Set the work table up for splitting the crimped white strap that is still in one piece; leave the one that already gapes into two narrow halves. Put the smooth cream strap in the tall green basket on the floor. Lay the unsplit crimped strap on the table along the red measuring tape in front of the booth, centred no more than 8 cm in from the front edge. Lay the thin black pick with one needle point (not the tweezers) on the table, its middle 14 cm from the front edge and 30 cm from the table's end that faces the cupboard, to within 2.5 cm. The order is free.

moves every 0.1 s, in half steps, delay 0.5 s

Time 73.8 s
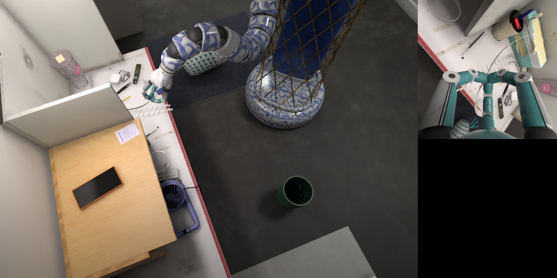C568 R433726385444575464426474562000t500492634i506504633m495505633e523710430

R536444482486496501500
R521466490
hold
hold
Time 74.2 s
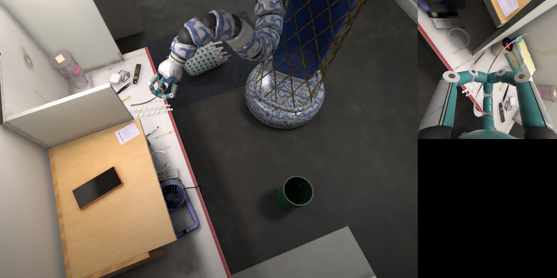C568 R444707378444567451424482562000t500492634i506504633m495505633e535700424

hold
hold
hold
hold
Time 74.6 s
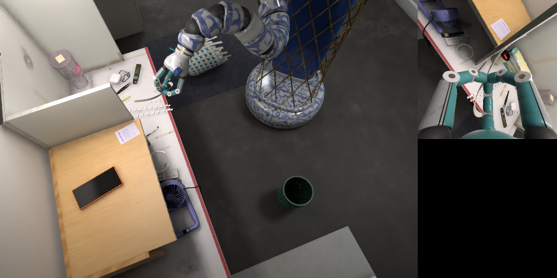C568 R451697374445562444422486561000t500492634i506504633m495505633e542692422

R502496502
hold
hold
R502498502
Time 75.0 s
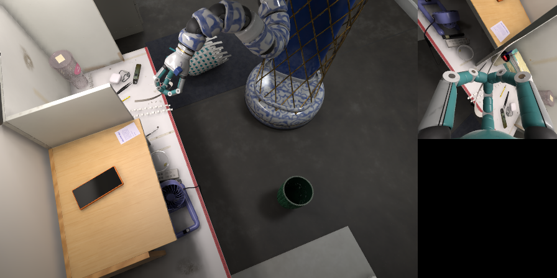C568 R451697374445562444422487561000t500492634i506504633m495505633e542692422

hold
hold
hold
hold
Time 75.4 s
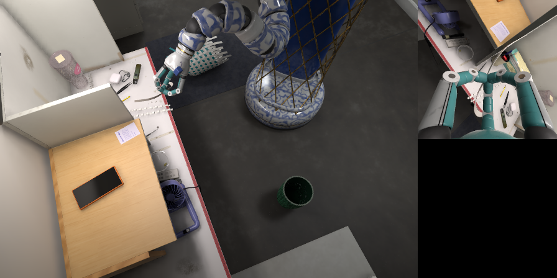C568 R451696374445562444422487561000t500492634i506504633m495505633e542692421

hold
hold
R504498500
R517500490498498498500
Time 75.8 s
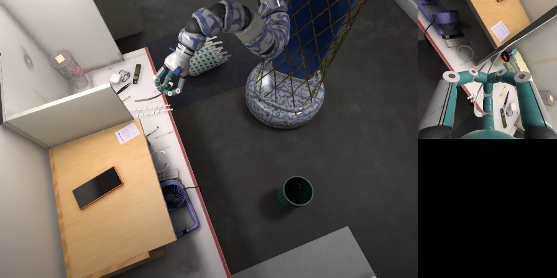C568 R451696374445562444422487561000t500492634i506504633m495505633e542692422

R536504474498496496500
R560510454497494490500
R582514438497490486500
R599516424496488484500
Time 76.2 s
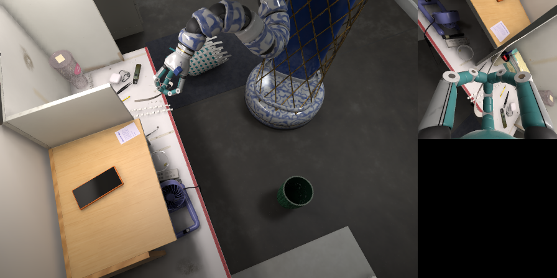C568 R451696374445562444422487561000t500492634i506504633m495505633e542692422

R610518417494488482500
R616518412494486482500
R618520410494486480500
R620520412494486480500
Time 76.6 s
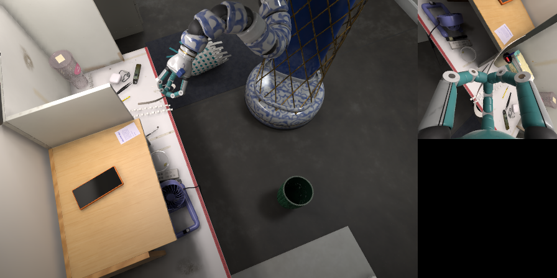C568 R455697371447562442421489560000t500492634i506504633m495505633e545692421

R622522413494486480500e552506493
R625522419494486482500
R627524425494486482500
R632524433494488482500e552518501
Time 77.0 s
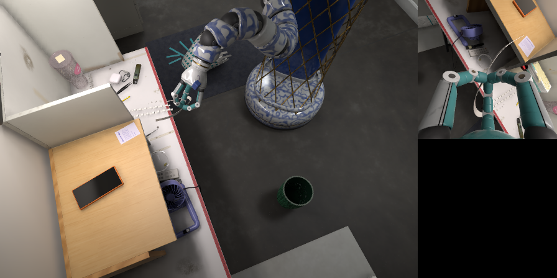C568 R468700360455565439417496556000t500492634i506504633m495505633e554690419

R635528438494488482500e552526501
R639530444496488484500e561528504
R640530450497488486500
R642530456497490486500
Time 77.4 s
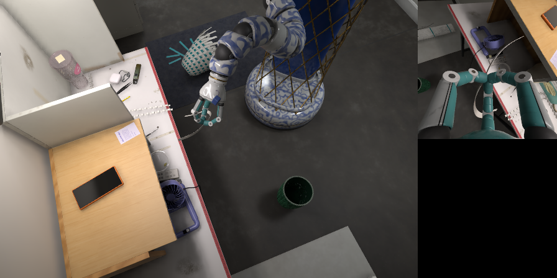C568 R489704344468567433413507549000t500492634i506504633m495505633e563690417

R643532464497490486500e566526516
R645532467497490486500e568528517
R644530470495490488500
R644530470495492488500
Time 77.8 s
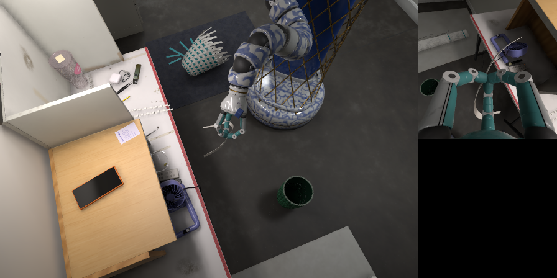C568 R509708334478568430411516544000t500492634i506504633m495505633e572693417

R644530472495492488500e567524523
R644530472495492486500e558530518
R646530473497490486500e556530521
R646530471497490488500
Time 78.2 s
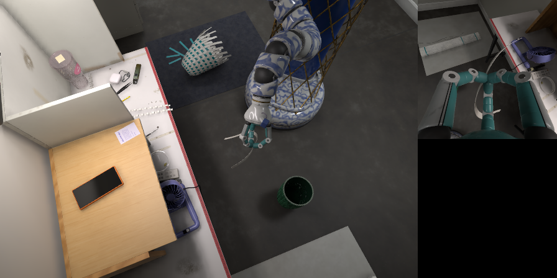C568 R531713327486568428411523539000t500492634i506504633m495505633e583696419

R646530471497490488500
R646532471495490488500
R644532474495492486500e542528514
R644532474495492486500
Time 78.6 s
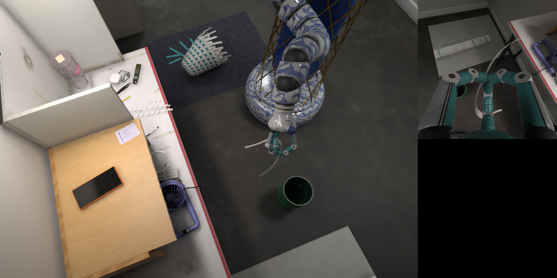C568 R553718322494567426411529534000t500492634i506504633m495505633e593700422

R646532473497492486500
R644532474497490488500
R642530474497490488500
R636528474495490488500
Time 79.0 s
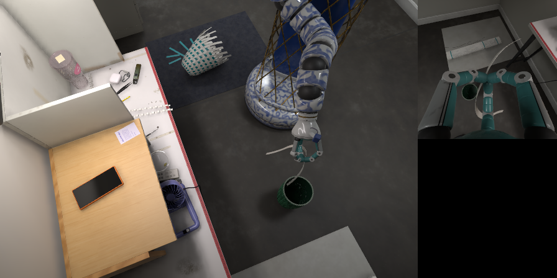C568 R576723317502566425411535529000t500492634i506504633m495505633e602703424

R620524478495492488500
R599520482495494490500
R571514487497494492500
R544508494497496494500
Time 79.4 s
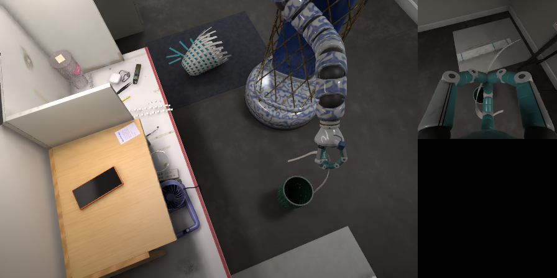C568 R598728312509565424413542525000t500492634i506504633m495505633e608706426

hold
hold
R500498500
hold
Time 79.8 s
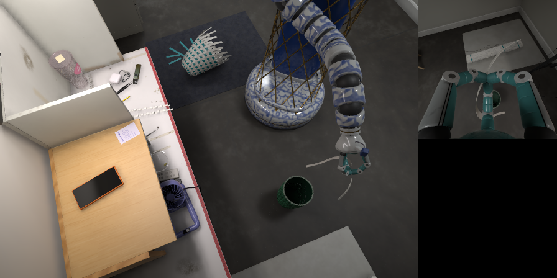C568 R618732308515563423414546521000t500492634i506504633m495505633e613707426

hold
hold
hold
R498498502
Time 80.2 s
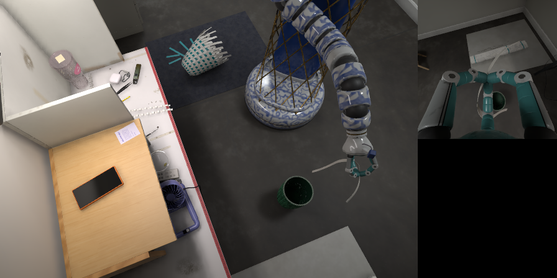C568 R624734307518562423415549519000t500492634i506504633m495505633e614708425

hold
R498498502
R498498502
hold
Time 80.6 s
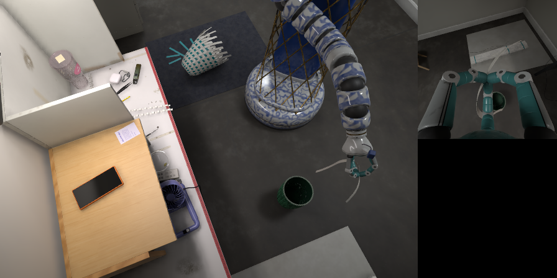C568 R624734307518561423415549519000t500492634i506504633m494505633e613708425

hold
hold
hold
hold
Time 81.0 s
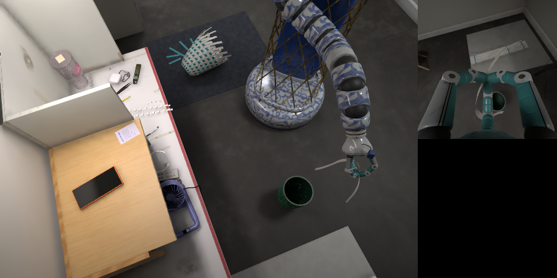C568 R623734307518561423415549519000t500492634i506504633m494505633e613708425

hold
R500502502
R500512502e498514498
R500522502
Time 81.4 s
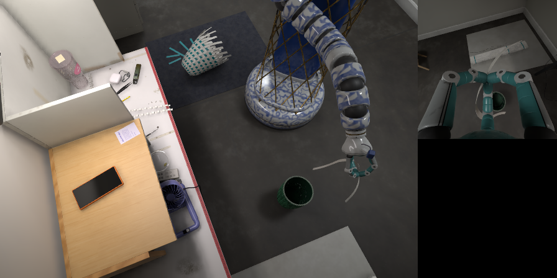C568 R623734307518561423415549519000t500492634i506504633m494505633e613708425

R500534502e498538498
R500544502e498548496
R500556502e498562496
R498566502e496568498
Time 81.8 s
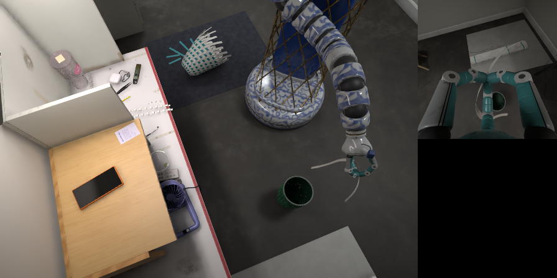C568 R623734307518561423415549519000t500492634i506504633m494504633e613708425

R498572502e496572498
R500572502e498570498
R500568502e498568498
R500566502e498566498
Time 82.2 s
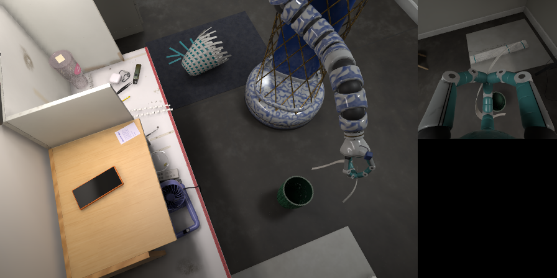C568 R623739307518561423415549519000t500492634i506504633m494504633e613712425

R500562502e498566498
R500562502e498566498
R500562502e498566498
R500562502e498566498
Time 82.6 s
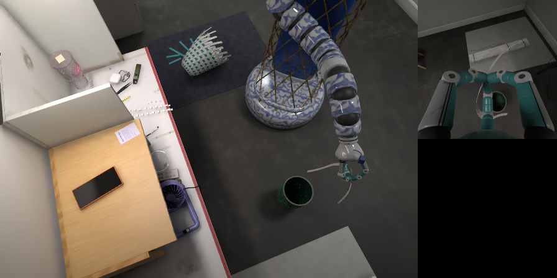C568 R623749307518561423415549519000t500492634i506504633m495504633e613723426

R500562502e498566498
R500562502e498566498
R500562502e498566498
R500562502e498566498
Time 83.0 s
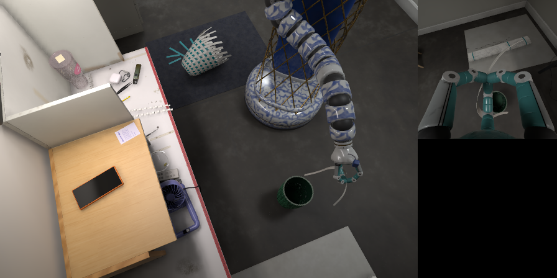C568 R623758307518561423415549519000t500492634i506504633m495505633e613733426

R500564502e498566498
R500564502e498566498
R498564500e496566498
R498564500e496566498
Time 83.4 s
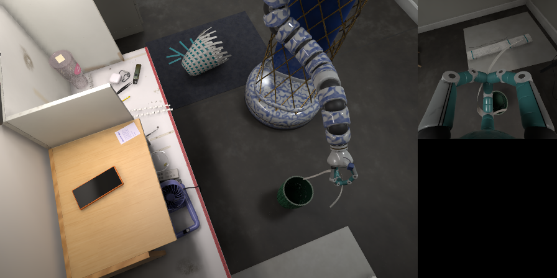C568 R623770307518561423415549519000t500492634i506504633m495505632e613743426

R498562500e498566498
R500564502e500568498
R500560502e500564498
R502558502e500562498
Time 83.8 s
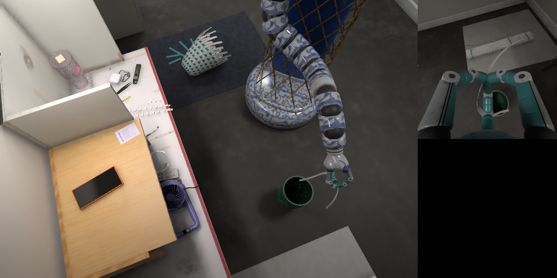C568 R623780307518561423415549519000t500492634i506504633m495505632e613753426

R502558502e500560498
R500552502e500558498
R500546502e500552498
R500534500
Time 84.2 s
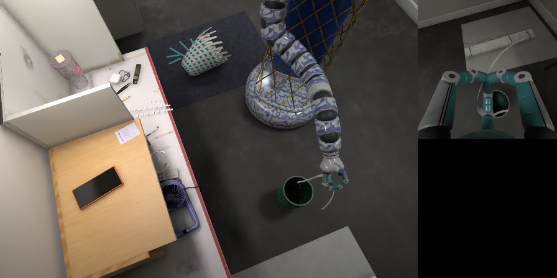C568 R623790307518561423415549519000t500492634i506504633m495505632e613763425

R500522500
hold
R500504502
hold
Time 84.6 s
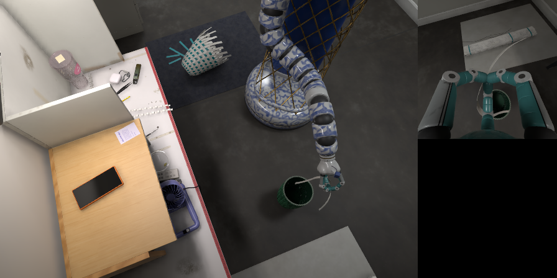C568 R623799307518561423415549519000t500492634i506504633m495505632e613772425

hold
hold
hold
hold
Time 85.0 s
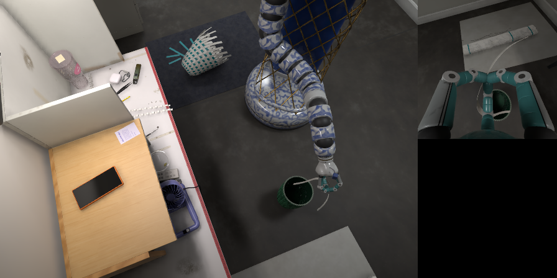C568 R623803307518561423415549519000t500492634i506503633m495505632e613777425

hold
hold
hold
hold
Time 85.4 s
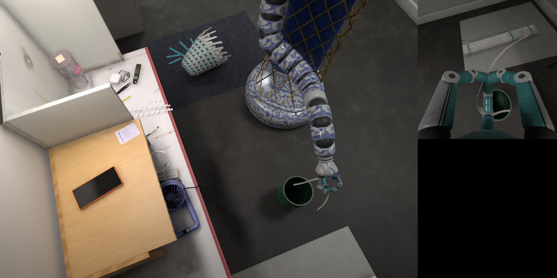C568 R623804307518561423415549519000t500492634i506503633m495504632e613777425

hold
hold
hold
hold
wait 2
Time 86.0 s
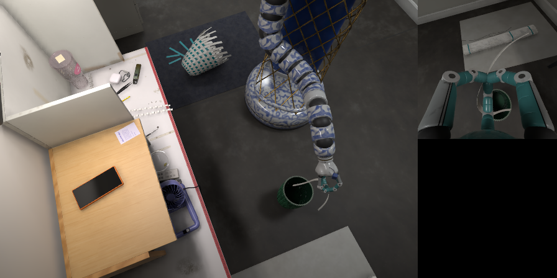C568 R623804307518561423415549519000t500492634i506503633m495504632e613777426

hold
hold
hold
hold
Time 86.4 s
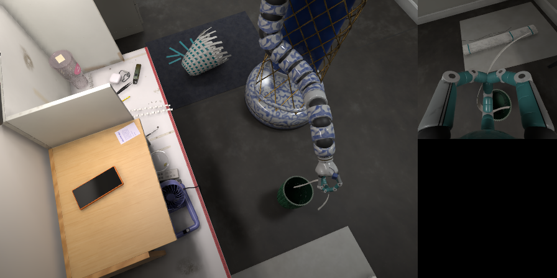C568 R623804307518561423415549519000t500492634i506503633m495504632e613777426

hold
hold
hold
hold
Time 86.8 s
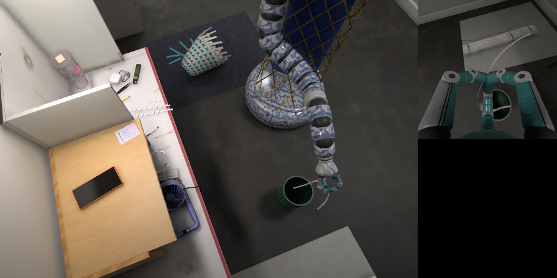C568 R623804307518561423415549519000t500492634i506503633m495504632e613777426

hold
hold
hold
hold
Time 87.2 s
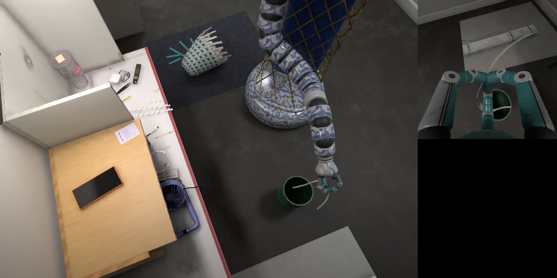C568 R623804307518561423415549519000t500492634i506503633m495504632e613777426

hold
hold
hold
hold
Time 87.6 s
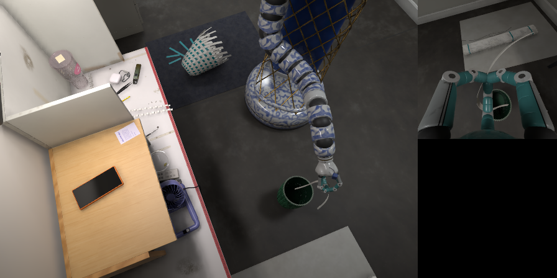C568 R623804307518561423415549519000t500492634i506503633m495504632e613777426

hold
hold
hold
hold
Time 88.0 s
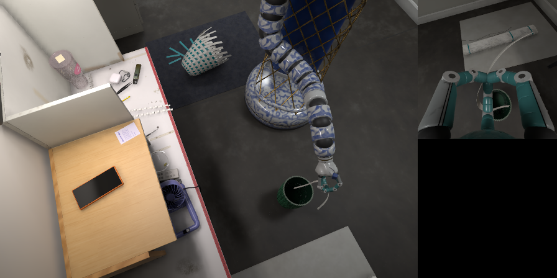C568 R623804307518561423415549519000t500492634i506503633m495504632e613777426

hold
hold
R509518507
R518540514
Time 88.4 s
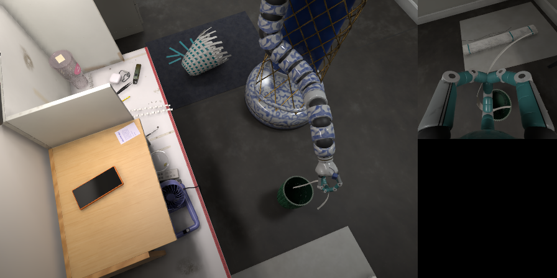C568 R623804307518561423415549519000t500492634i506503633m495504632e613777426

R532570523
R541594530
R545614532
R541626530
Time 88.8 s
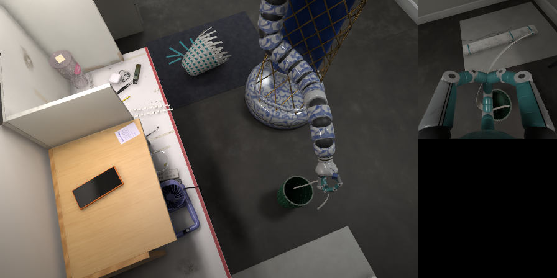C568 R623804307518561423415549519000t500492634i506503633m495504632e613777426

R531634525502500500500
R518632518502504496500
R506622518509512485500
R498612520514518477500
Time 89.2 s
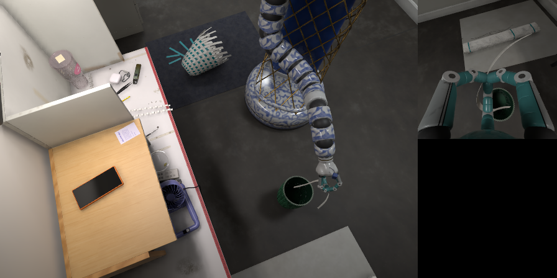C568 R627812309518561423415549519000t500492634i506503633m495504632e615781429

R494596523519524468500
R493584527522528464500
R493580527522530464500
R495576527524530463500
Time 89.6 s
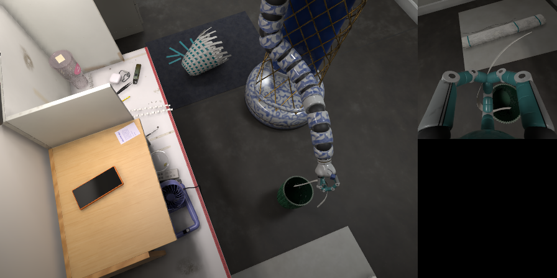C568 R632832313518562423415549520000t500492634i506503633m495504632e615792433

R493574527524530463500
R490572525524530461500
R493574527524530461500
R493574527524530461500
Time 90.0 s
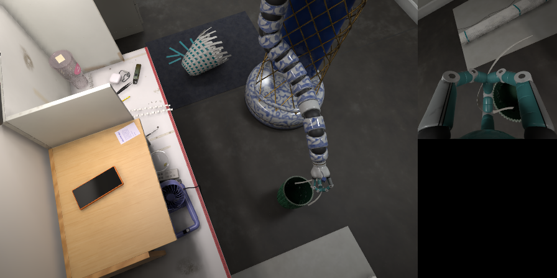C568 R632848316518565427426558533000t500492634i506503633m495504632e612799434

R493574527524530463500
R490572525522530464500
R492572525522530464500
R492572525522528464500
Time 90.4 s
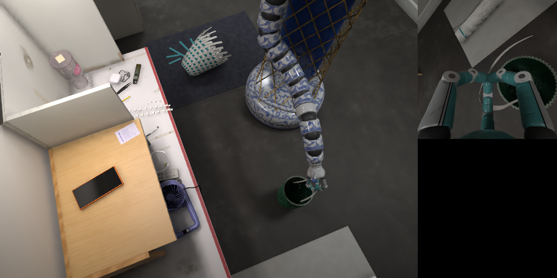C568 R631860320520571432445566552000t500492634i506503633m495504632e608802433

R494568525523526466500
R490562519519522470500
R486558505514516479500
R481556496509510485500
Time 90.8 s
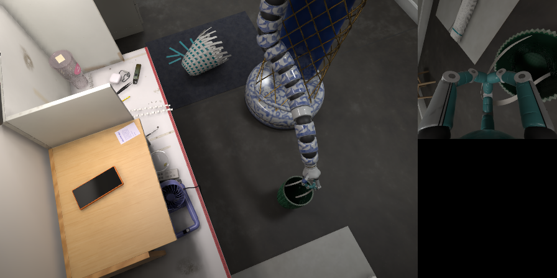C568 R630872324524574438468567567000t500492634i506503633m495504632e604805432

R474548484e445512457
R476540480e456514462
R482528486
hold
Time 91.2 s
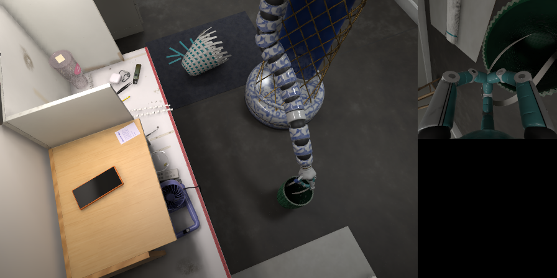C568 R629883327529576442491563577000t500492634i506503633m495504632e598809431

hold
hold
hold
hold
